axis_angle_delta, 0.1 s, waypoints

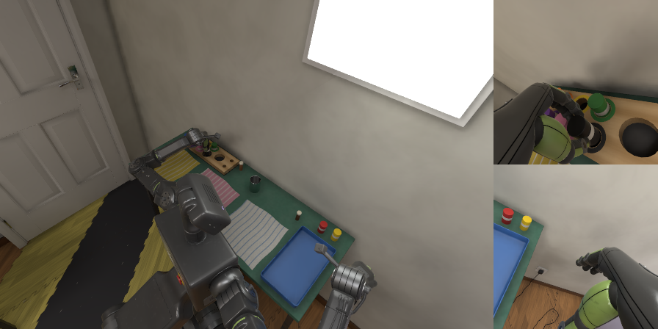R 337 -371 255, 0 0 -100, 100 0 0, 96, tips 15 -12 123, 21 106 124, 4 106 125, -13 107 122, -28 104 102. L 343 558 82, 15 4 -99, -50 -86 -11, 25, tips 15 -25 124, 23 -66 125, 6 -65 126, -10 -43 56, -22 -42 51. Base. Camera -120 -431 1076, 42 55 -72, 83 -56 5

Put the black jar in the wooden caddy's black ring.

right position: 0.0 0.0 0.0; rotation: 0.54 0.83 0.14 0.1
left position: 0.0 0.0 -0.6; rotation: -0.97 0.23 0.04 1.1; gripper: 1.1; thumb: 0.1 -1.5 -0.4; index: -0.1 0.9 -0.2; middle: 0.0 0.7 -0.2; ring: 0.0 0.0 0.0; little: 0.0 0.0 0.0
base: 0.0 0.0 0.0
